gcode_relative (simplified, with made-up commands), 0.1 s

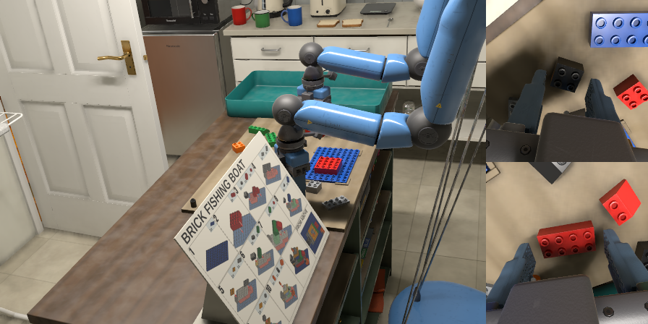R 476 -227 912, 0 0 -100, 91 -42 0, 78. L 476 192 915, 0 0 -100, 63 -78 0, 46. Base. Camera 228 1400 1657, 26 -85 -46, -96 -24 -11

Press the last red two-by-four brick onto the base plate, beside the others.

G4 P0
